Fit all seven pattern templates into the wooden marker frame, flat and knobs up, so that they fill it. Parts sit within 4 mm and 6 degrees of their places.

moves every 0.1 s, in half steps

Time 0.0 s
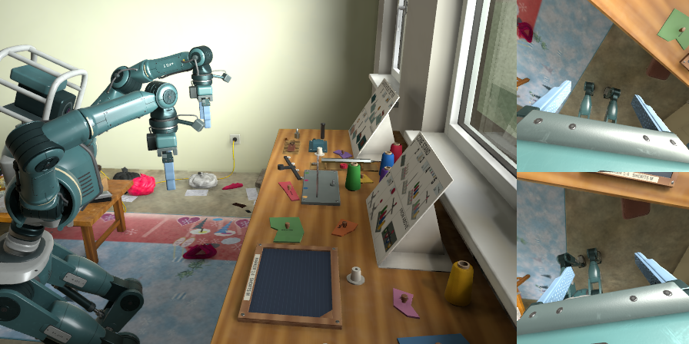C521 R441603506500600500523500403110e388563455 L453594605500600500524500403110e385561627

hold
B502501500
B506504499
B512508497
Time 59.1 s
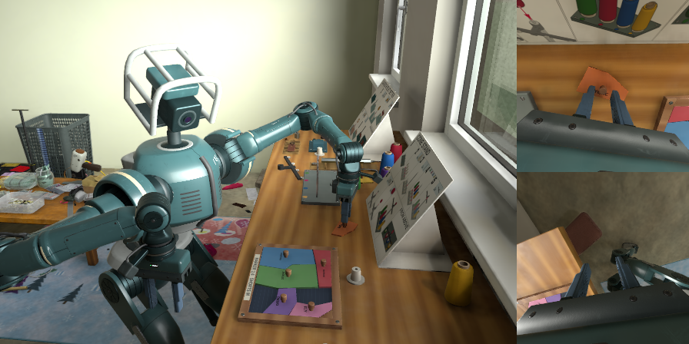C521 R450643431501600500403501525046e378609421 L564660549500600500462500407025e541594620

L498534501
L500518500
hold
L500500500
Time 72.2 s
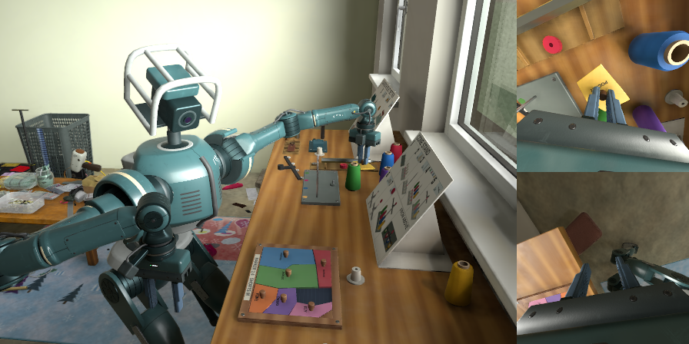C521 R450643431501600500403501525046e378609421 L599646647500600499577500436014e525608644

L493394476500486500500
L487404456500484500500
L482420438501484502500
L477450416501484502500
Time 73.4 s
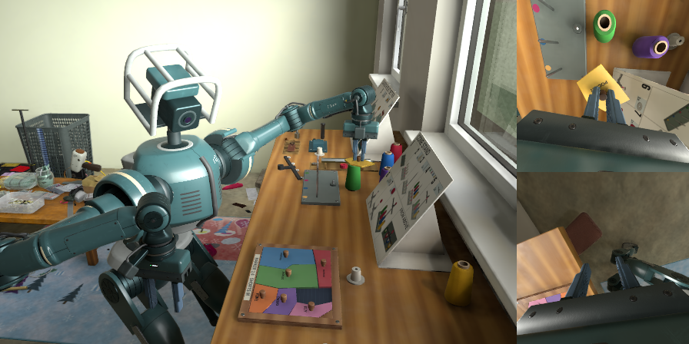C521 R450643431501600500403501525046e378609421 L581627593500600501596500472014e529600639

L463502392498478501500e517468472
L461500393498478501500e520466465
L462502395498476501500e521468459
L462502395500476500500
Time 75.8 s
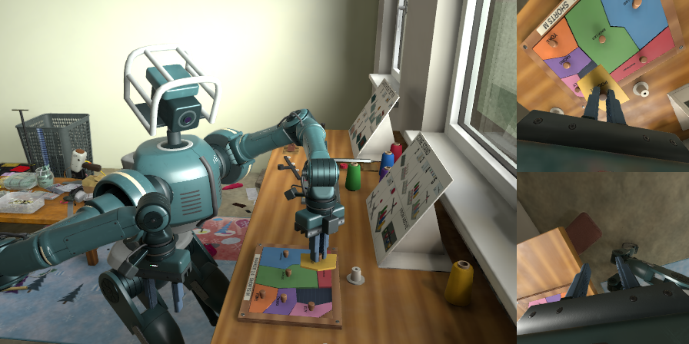C521 R450643431501600500403501525046e378609421 L532643467499600500582501557014e529581544

L487574467500490500500
L493562483500492500500
L499548491499494498500
L501526497
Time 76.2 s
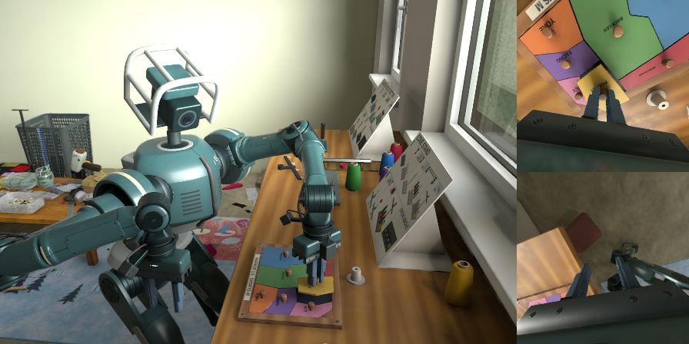C521 R450643431501600500403501525046e378609421 L531655464500600500579500562014e528588538

L500508500
hold
hold
L496508501497500502500
L494516502493500505500
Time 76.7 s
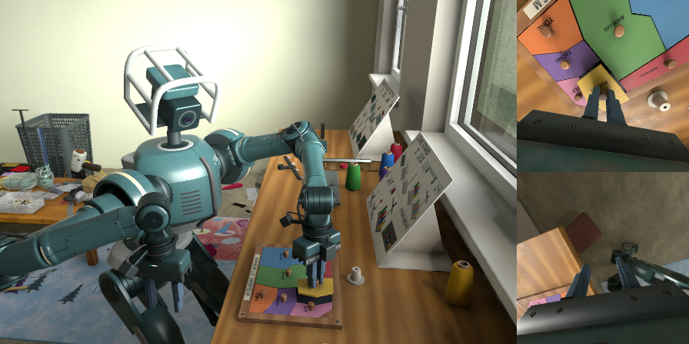C521 R450643431501600500403501525046e378609421 L530656464499600499579501562014e529589539

L496520501492500506500
L497518499493500505500
L499516498495500503500
L500512500
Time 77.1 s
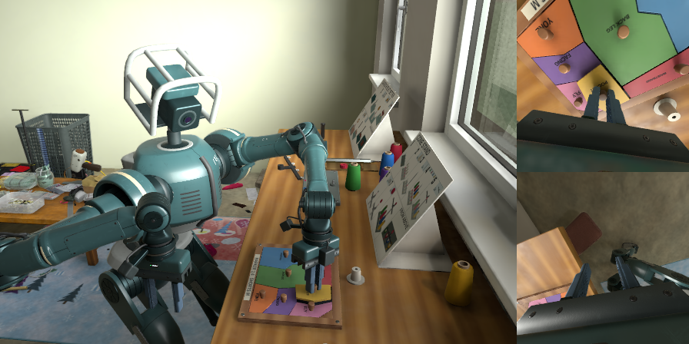C521 R450643431501600500403501525046e378609421 L529660464496600494579507562014e531590541

L502508503
L505504507
hold
L502500503
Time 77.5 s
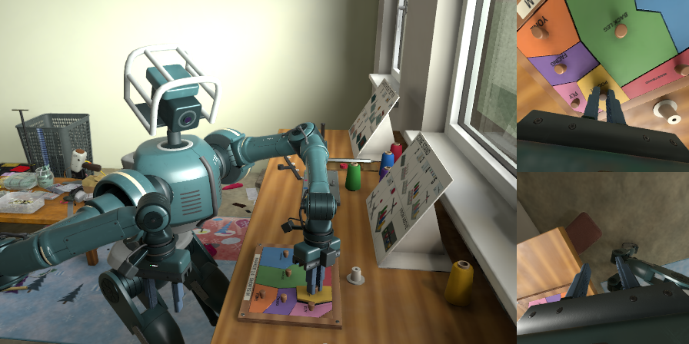C521 R450643431501600500403501525046e378609421 L530661465496600494578507562014e532591542

L501502502503502498500
L500506500508500494500
L499508498510500493500
L498506497508500494500
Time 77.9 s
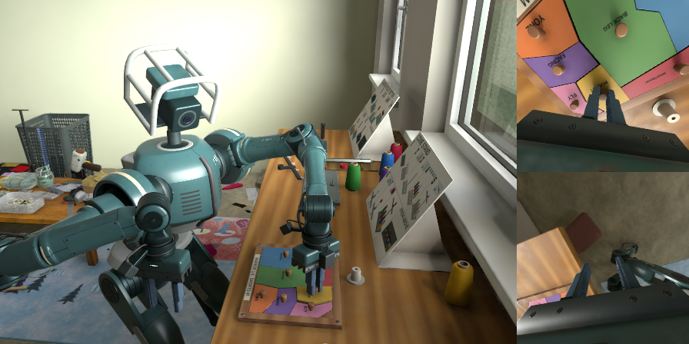C521 R450643431501600500403501525046e378609421 L530662465499600498579502562014e530591539

L498504497
L499504498
hold
hold
L500504500500500500512
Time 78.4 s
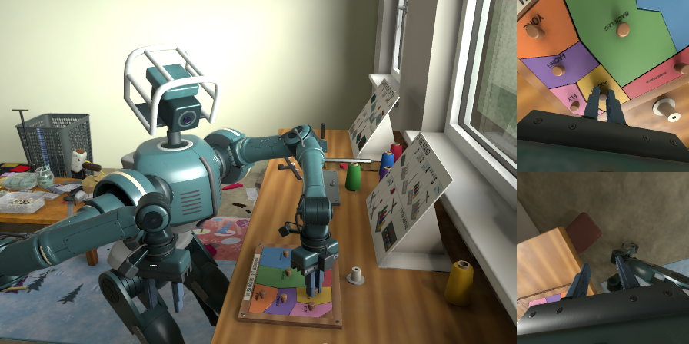C521 R450643431501600500403501525046e378609421 L530662465500600500579500561014e529591538

hold
hold
hold
hold
hold
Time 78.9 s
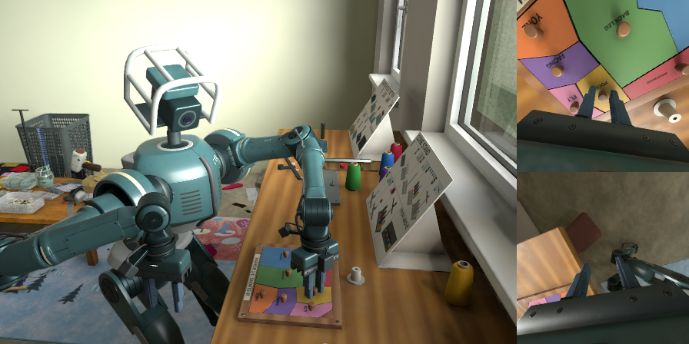C521 R450643431501600500403501525046e378609421 L530663465500600500579500561026e529591538

L500478500498500501521
L499454503498500501525
L501428512
L502410525500500500540e496448527
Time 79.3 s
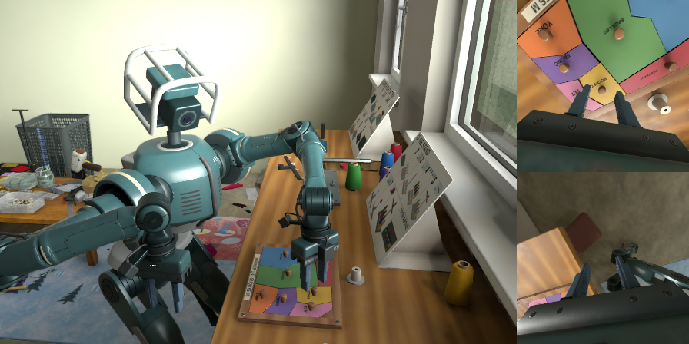C521 R450643431501600500403501525046e378609421 L530654465500600499579501561049e529587540

L507402542
L507408556
L508420558
L507434553
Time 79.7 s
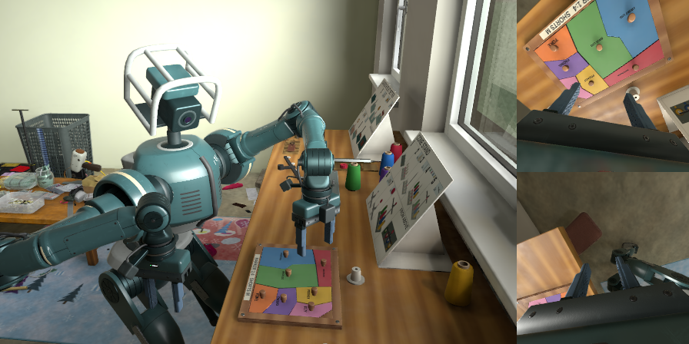C521 R450643431501600500403501525046e378609421 L531635476500600499579501562080e530576551

L505452540
L504468527
L502484513
L501494504
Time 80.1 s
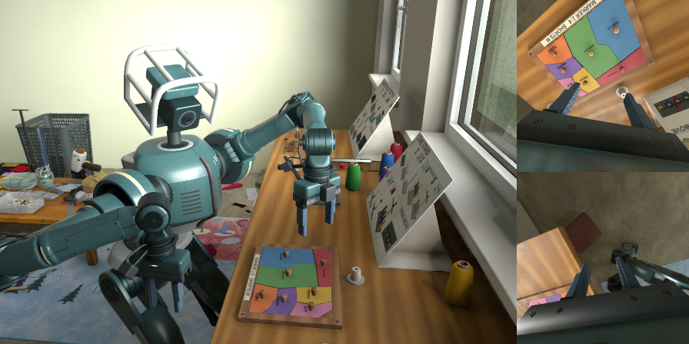C521 R450643431501600500403501525046e378609421 L532628482500600499579501562080e531572557

hold
hold
hold
hold
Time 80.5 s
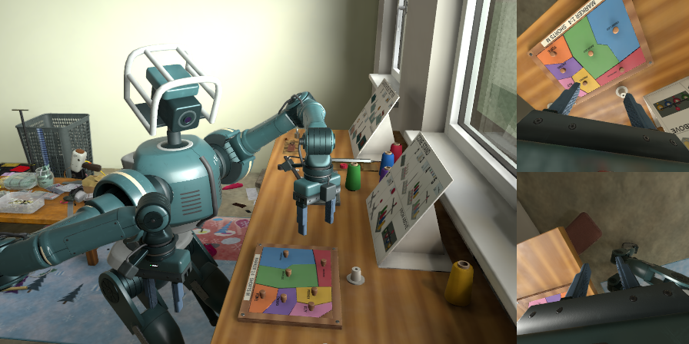C521 R450643431501600500403501525046e378609421 L532627482500600499579501562080e531572557

hold
hold
hold
hold
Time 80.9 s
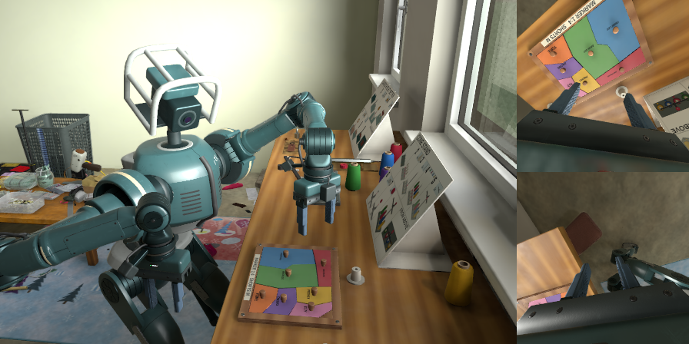C521 R450643431501600500403501525046e378609421 L532627482500600499579501562080e531572557

done
